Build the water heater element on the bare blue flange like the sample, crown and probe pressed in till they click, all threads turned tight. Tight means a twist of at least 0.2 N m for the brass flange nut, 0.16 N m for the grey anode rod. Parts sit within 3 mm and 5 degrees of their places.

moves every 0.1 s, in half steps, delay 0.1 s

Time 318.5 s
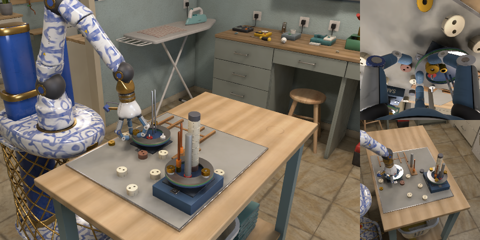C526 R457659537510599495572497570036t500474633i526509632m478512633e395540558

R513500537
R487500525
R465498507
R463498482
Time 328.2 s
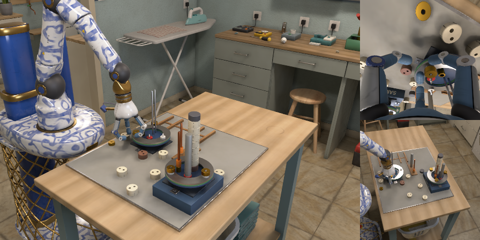C526 R454660535511599495572496569036t500474633i522513633m477513633e394539559

R538500517
R527498533m500501500
R513500537i497503500
R486500525i496502499
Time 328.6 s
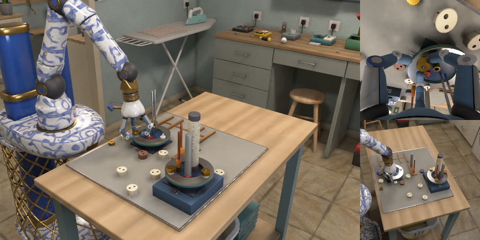C526 R459660541511599494572496569036t500474633i524513633m478513632e397540560

R465500507m499500500
R463498482
R470500464
R488502464m504495498
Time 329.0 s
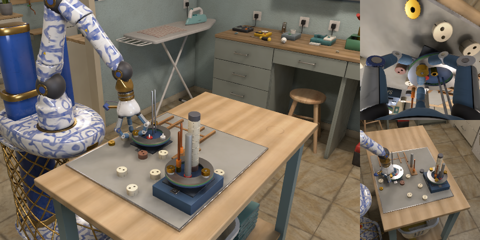C526 R452660538511599494572496569039t500474633i522513632m474516634e392539560

R513500472m505496498
R534500494m502499499
R538498517m501500500
R524494528i499502501
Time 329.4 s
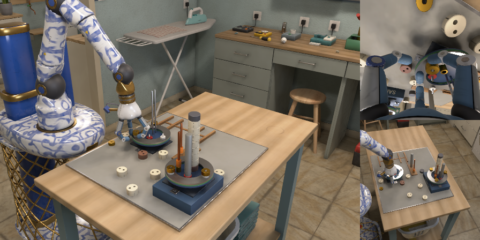C526 R457660537510599495572496569036t500474633i526508632m478513632e396540559

R506494526i497503500
R497496516i496503500
hold
Ri499501500
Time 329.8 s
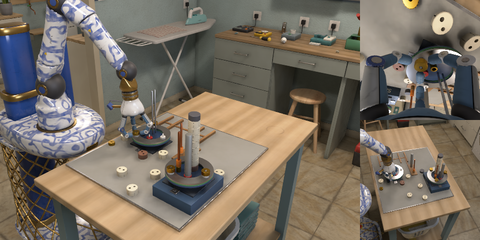C526 R458659541511599494572496569035t500474633i523513633m478513632e395540560

hold
R500500500500498500500t500500499i499499499
R502500501502484507500t500501500i499499500
R500500503505470512500
R500500503506458515500
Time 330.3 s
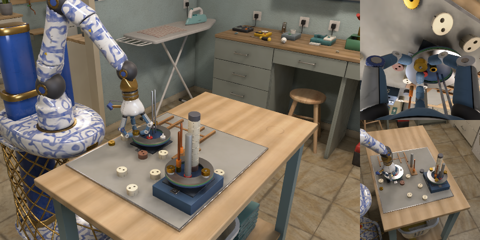C526 R458659541508600496566498575034t500475633i522513633m478513632e397540559

R500500500504450514500
R502500501504454508500e513506498
R500500500502464504500
R500500500500480500500
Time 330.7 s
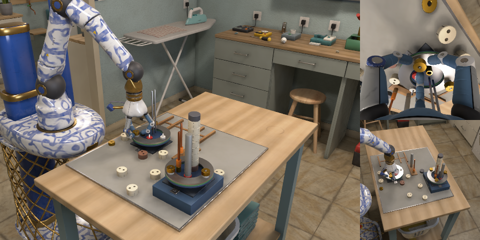C526 R458660541501600500541500591034t500475633i521513633m478513632e400541557

R498500499500494500500
hold
R502500501500500500500
Rt500502500i497498500m502499501
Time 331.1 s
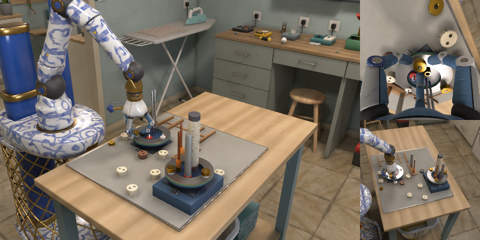C526 R458659541500600500533500595034t500475633i521513633m478513632e400542557

R500500500t500508500i492495500m507496501
Rt500505500i495497500m505497500
Rt500504497i493496496m507496496
Rt500509493i487492489m513492490
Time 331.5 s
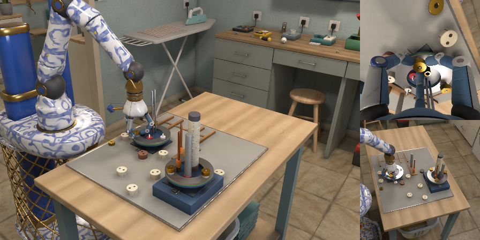C526 R458660541500600500532500595023t500480633i516510633m482510633e400542557

Rt500515489i480488482m519489483
R500498500500504500500t500516489i480488482m519489484
R500496500500520500500t500515490
R500496500500538500500
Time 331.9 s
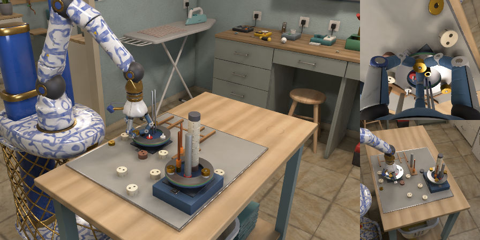C526 R458660541500600500535500594020t500482631i515509631m485509631e400542557

R500496500500548500500
R500496500500550500500
R500496500500548500500
R500496500500548500500t500513491i482489485m517490486
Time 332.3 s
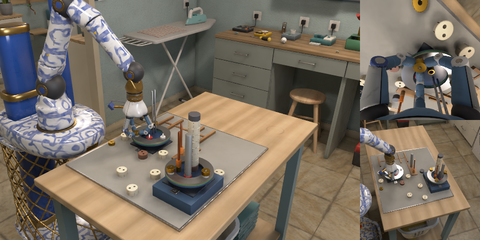C526 R458660541500600500566500576020t500482631i515509631m485509631e401542558

R499496502500548500500t500512492i483490486m516491488
R499496502500548500500
R499496502500548500500t500510493i486492489m512493490
R500496500500546500500t500511492i484490487m515491488
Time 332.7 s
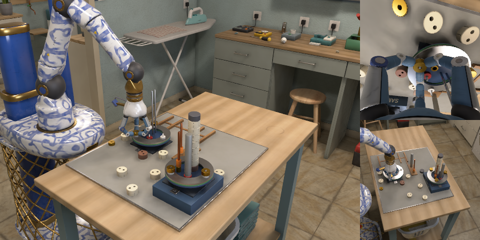C526 R458660541500600501588500547020t500482632i515509632m485509631e401542559

R500496500499528502500t500513491i482489485m517490486
Rt500510493i486491489m513493490
R499496502500502500500
hold
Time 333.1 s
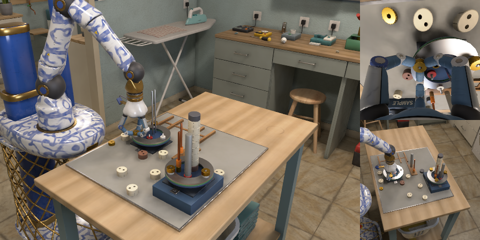C526 R458660541500600500595500531020t500481632i515509631m485509631e401542560

Rt500511493i486491488m514492490
R499496502500498500500t500509495i488492491m511493492
R500496500500494500500t500503498i496497497m504498497
R500498500500486500500t500499500i501500500m500501500
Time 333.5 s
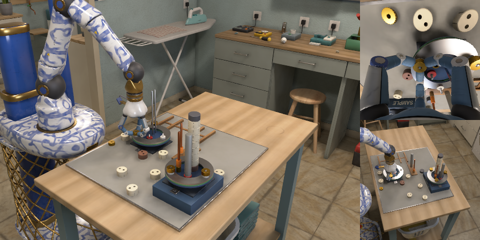C526 R458660541500600500595500532020t500481632i515509632m484509631e401542560

R500498500500476500500t500499500i501501500m499501500
R499498502500464500500t500498500i502501500m498501500
R499498502500438500500m499501500
R498500499500416500500
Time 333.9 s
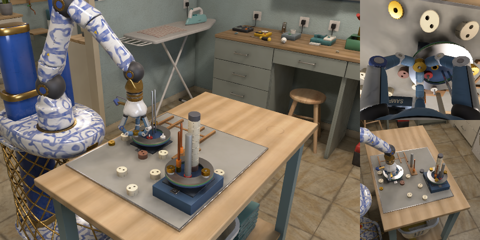C526 R458659541500600500581500559025t500479632i517510632m482510632e400542559

R500500500500406500500
R500500500500410500500i501500500
R500498500502444501500
R500500500502480501500i501501500
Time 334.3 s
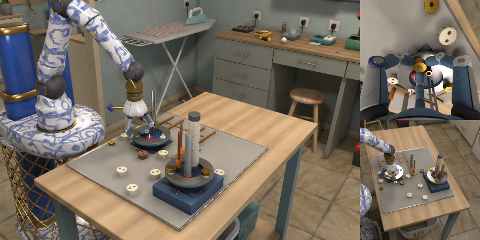C526 R458659541500600500534500594026t500479632i518510632m482510632e400542557

R500500500m499500500
hold
Rt500503501i498499501m501499501
Rt500505501i497498501m503498501
Ri496498501m504498501
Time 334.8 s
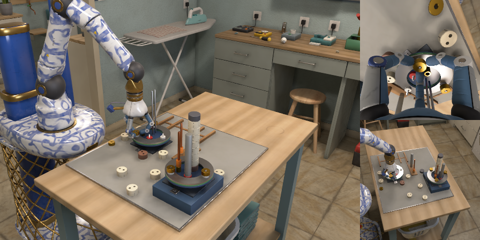C526 R458659541500600500532500595026t500479632i518511632m482510632e400542557

Rt500499500i496497500m500501500
Rt500503498i496497497m505498497
Rt500510493i487492490m514492490
Rt500514491i483490486m518490487
Ri484491487
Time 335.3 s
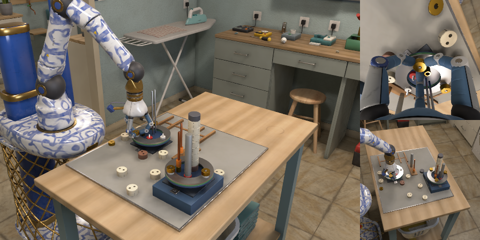C526 R458660541500600500532500595020t500482632i515509632m484509632e400542557

R500498500500504500500
R500498500500520500500
R500498500498538499500m516490488
R500498500498548499500
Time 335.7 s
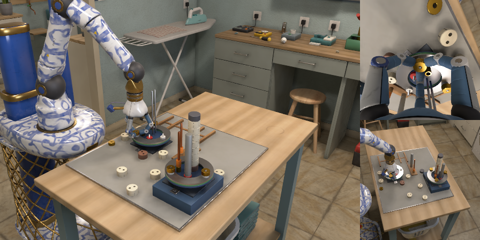C526 R458660541500600500542500591019t500482632i515509632m485509632e400542557

R499498502500550500500
R500498500500548500500
R500498500500548500500
R499498502500548500500
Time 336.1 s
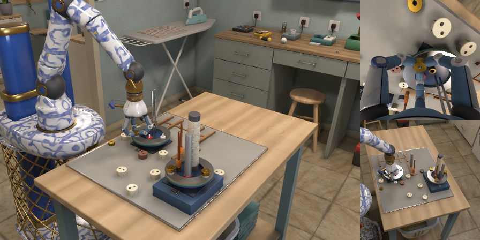C526 R458660541500600500569500572019t500482632i515508632m485509632e400542558

R499498502500548500500
R499498502500548500500
R500498500500546500500t500514490i482490485m517488485
R500498500500528500500t500516489i480489483m519487483
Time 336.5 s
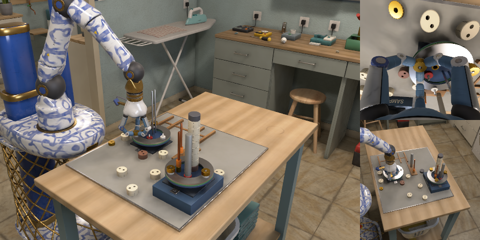C526 R458660541500600500592500539019t500482632i515509632m485509632e401542559

Rm519488484
Rt500513492i484491488m515489488
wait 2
Ri484491487
hold
R499496502
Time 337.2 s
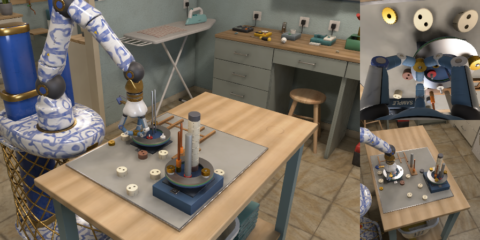C526 R458660541500600500595500531019t500482632i515509632m484509632e401542559

hold
hold
R500498500500496500500t500507496i491495494m508494494
R500498500500488500500t500499500i499500500m501500500
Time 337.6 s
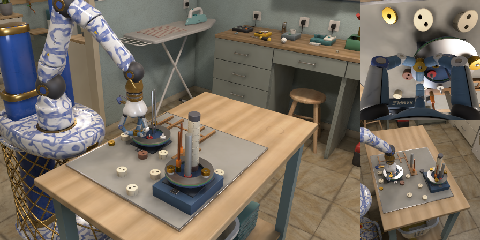C526 R458660541500600500595500533019t500482633i515509632m484508632e401542559

R500498500500476500500i501500500m500501500
R500498500500464500500t500498500i502501500m499501500
R500498500501438498500t500498500m499501500
R500498500501416498500t500497499i502501499m498502499
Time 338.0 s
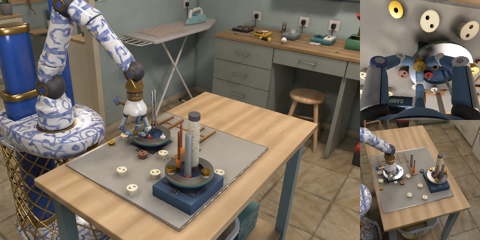C526 R458659541500600500585500553023t500480633i516510633m483509633e401542559

R500500500500406500500i502501500
R500500500500410500500t500499500i502500500m499501500
R500500500500444500500
R497500500500480500500i501500500
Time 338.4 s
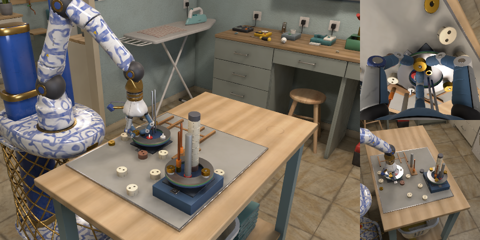C526 R458659541500600500536500593028t500477632i519511633m481511632e400542557

hold
R500498500
Rt500503500i497499500m502499500
Rt500505500i496498500m504498500
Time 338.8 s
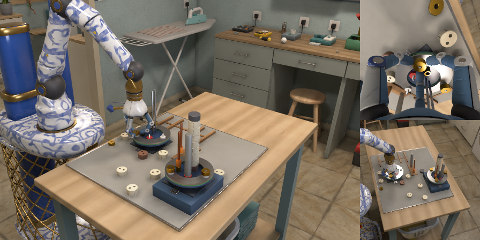C526 R458659541500600500532500595028t500478633i519511633m481511632e399542557

Rt500505500i496498500m504498500
Rt500504500i496497500m504498500
Rt500502498i496497497m504497497
Rt500509493i487492490m513492490
Rt500515488i479488481m521488481
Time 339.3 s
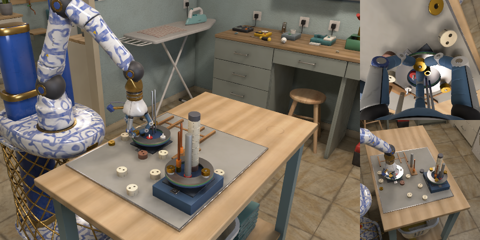C526 R458659541500600500532500595021t500481633i516509633m484509633e399541557

Rt500517487i478487480m522487480
R500500500500504500500t500513491i482489486m518489486
R500498500500520500500t500511493i484491488m516490488
R500498500500538500500e504498511
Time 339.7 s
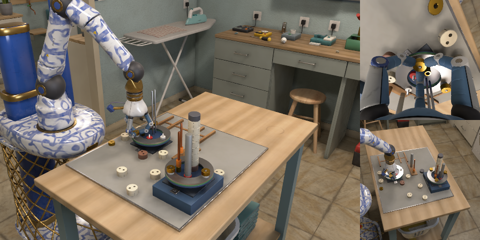C526 R458659541500600500538500592019t500482632i515509632m485509632e400542557

R500500500500548500500
R500500500500550500500
R500498500500548500500
R500498500500548500500
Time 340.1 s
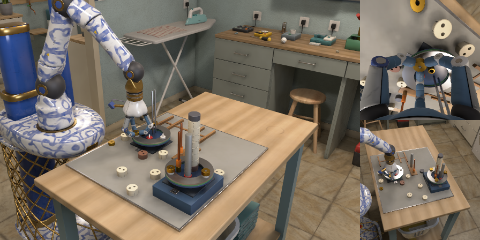C526 R458659541500600500565500576019t500482632i515509632m485509632e400541558

R500500500498550499500
R500498500498550499500
R500498500500548500500
R500498500500544500500
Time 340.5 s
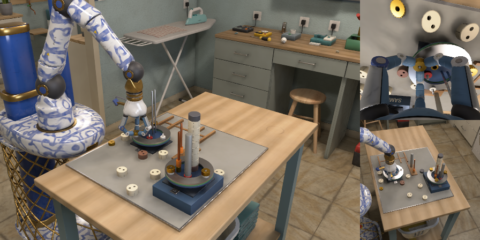C526 R458659541500600500591500543019t500482632i515509632m485509632e401541560

R500498500500528500500
hold
hold
R500498500500494500500t500509494i487492491m513492491
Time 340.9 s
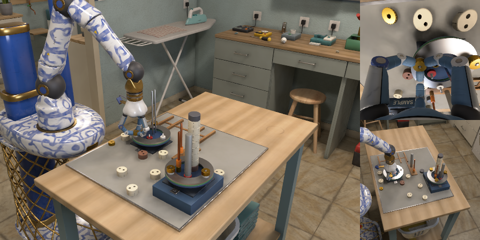C526 R458659541500600500595500531019t500482632i515509632m485509632e401541560

R500498500500486500500t500503498i495497497m505497497
R498498499500476500500t500499500i501500500m500501500
R498500499500464500500t500499500m499501500
R499500502500438500500t500498500i502500500m498501500
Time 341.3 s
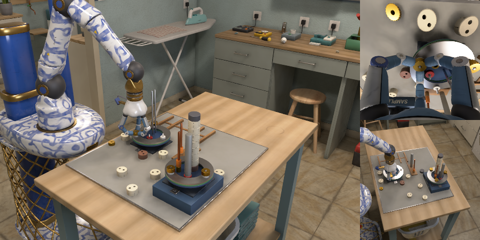C526 R458659541500600500590500544022t500481632i516510633m484509632e401541560

R500500500500416500500t500497500i502500500m498501500
R500500500500406500500m498501500
R500500500500410500500
R500498500500442500500i501501500
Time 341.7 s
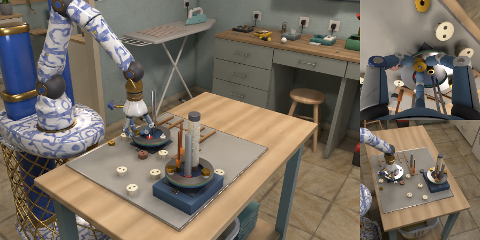C526 R458659541500600500548500588026t500478632i518510633m482511632e400541558

R500498500i501501500
hold
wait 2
Rt500503500i497498500m502499500
Rt500505500i496497500m504498500
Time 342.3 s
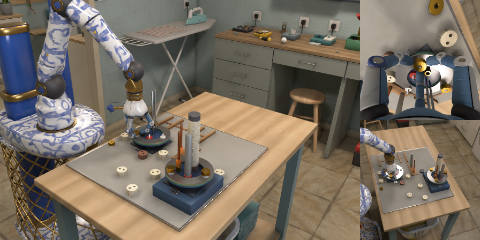C526 R458659541500600500533500595027t500478632i519511633m481511632e400541557

Rt500505500i496497500
Rt500504500i500500499m504498500
Rt500502498i495497496m504497497
Rt500509493i485492489m513492490
Rt500512491i482489486m517490486
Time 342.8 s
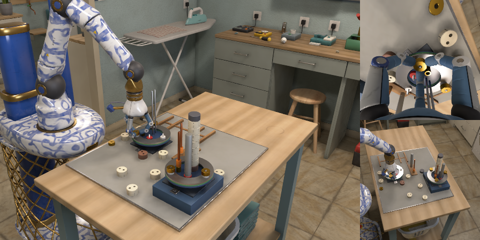C526 R458659541500600500533500595020t500482632i516509632m485509632e400541557

Ri484490488m516491488
R500498500500502500500t500511493
R500498500500520500500
R500498500500540500500
R498498499500548500500
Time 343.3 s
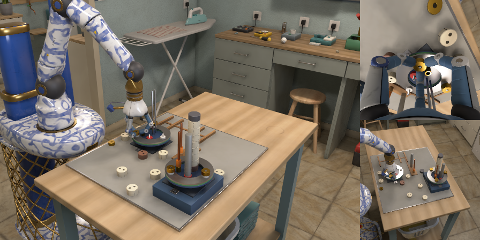C526 R458659541500600500538500592019t500482632i516509632m485509632e400541557

R498498499500548500500
R500498500500548500500
R499498502500548500500t500513491i481490486m517488486
R497498500500548500500t500511492i483491488m515490488
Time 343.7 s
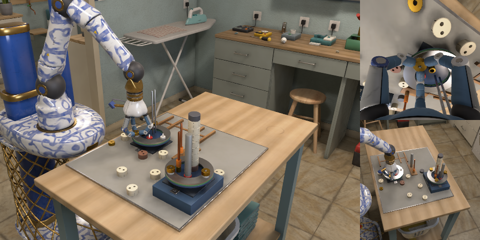C526 R458659541500600500572500569019t500482632i516508632m485510632e400541558

R499498502500550500500
R499498502500550500500t500513491i481490486m517488485
R499498502500546500500t500514490i479489484m519487483
R499498502500528500500t500516488i477488481m520486480
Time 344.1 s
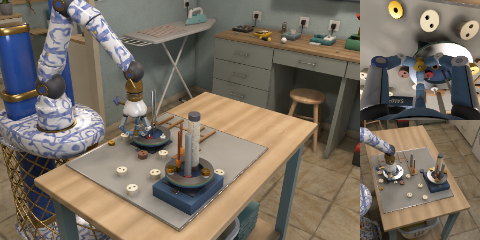C526 R458659541500600500592500539019t500482632i516508632m485510632e401541559

hold
hold
R499498502500494500500t500512492i482491487m516489487
R499498502500486500500t500504497i493496496m506496496
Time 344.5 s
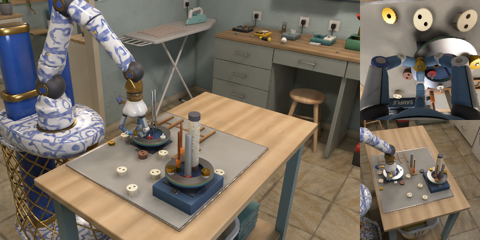C526 R458659541500600501595500532019t500482632i516508632m485510632e401541559

R499498502500476500500t500499500i501500500m500501500
R498498499500464500500t500498500m499501500
R498500499500438500500t500498500i502500500m499502500
R500500500500414500500t500498500i502500500m498501500
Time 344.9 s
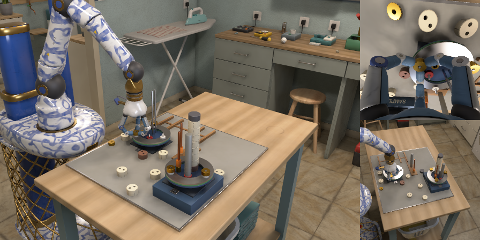C526 R458659541500600501588500547022t500481632i517510633m484510633e400541559

R500500500500404500500t500495500i505503500m495503500
R500500500500410500500t500495500m494503500
R500500500500446500500m496502500
R500500500500482500500m498500500
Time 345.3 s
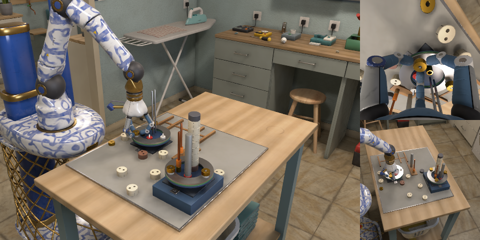C526 R457659541500600500536500593033t500475632i521512633m479513633e400541557

hold
hold
R500498500500500500500t500504500i497499500m502499500
Rt500510500i492496500m507496500
Rt500503500i497499500m503498500
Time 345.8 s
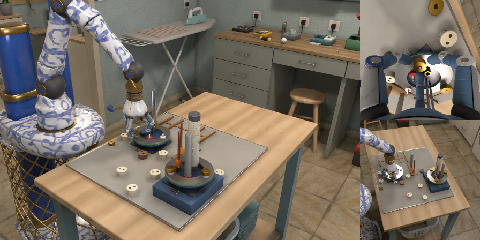C526 R458659541500600500532500595032t500477632i521512633m479512633e400541557

Rt500504498i494496496m507496496
Rt500509494i487492490m514492490
Rt500512493i484491488m516491488
R500500500500502500500i486492490m514492491
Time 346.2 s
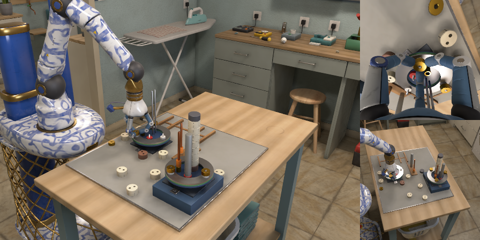C526 R458659541500600500532500595020t500482631i516509631m484509630e400541557

R500500500500514500500
R500498500500528500500
R498500499500534500500
R498500499500536500500t500511493i484493489m513490489
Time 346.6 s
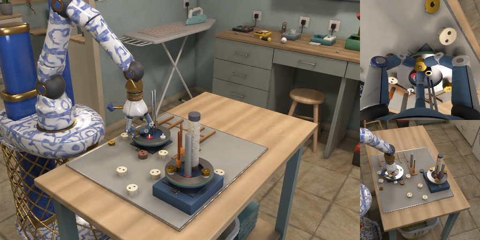C526 R458659541500600500545500589020t500482631i517508631m486510631e400541557

R497500500500536500500t500513491i481492486m515488487
R497500500500536500500t500515490i479491484m517486485
R499500502500536500500t500515489i478491483m518486484
R499500502500534500500e504500511
